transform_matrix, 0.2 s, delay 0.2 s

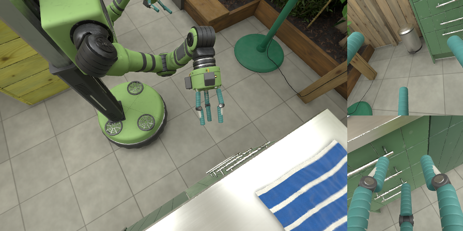R 328 -487 331, -17 -87 -46, -94 0 33, 46. L 394 107 270, 42 -90 -7, -90 -43 6, 102. Camera 176 -603 783, 11 34 -93, 94 -34 -1
right matrix: 0.286 -0.944 -0.166 0.328 -0.493 0.004 -0.870 -0.487 0.822 0.330 -0.464 0.331; gripper: 0.046
left matrix: 0.083 -0.903 0.421 0.394 -0.043 -0.425 -0.904 0.107 0.996 0.057 -0.074 0.270; gripper: 0.102

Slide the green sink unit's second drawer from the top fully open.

right matrix: 0.532 -0.841 0.098 0.393 -0.378 -0.339 -0.861 -0.523 0.758 0.421 -0.498 0.227
left matrix: 0.082 -0.903 0.421 0.394 -0.043 -0.425 -0.904 0.107 0.996 0.057 -0.074 0.270
